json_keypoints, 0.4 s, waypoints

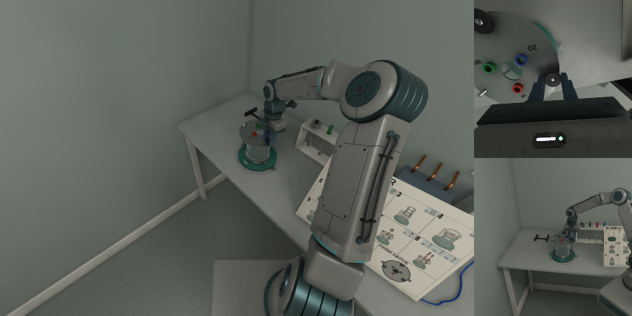R 601 21 185, 1 -1 -100, -84 -54 0, 29. Base. Camera 3 151 734, 67 0 -74, 1 -100 0
{"arm": {"points": [599.7, 22.6, 304.5, 621.0, 34.5, 184.5, 580.0, 8.2, 184.5]}, "base": [0.0, 0.0, 0.000]}

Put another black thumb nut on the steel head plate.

{"arm": {"points": [599.1, 21.0, 304.3, 619.8, 11.7, 184.5, 579.6, 27.2, 184.1]}, "base": [-0.1, 0.0, 0.000]}
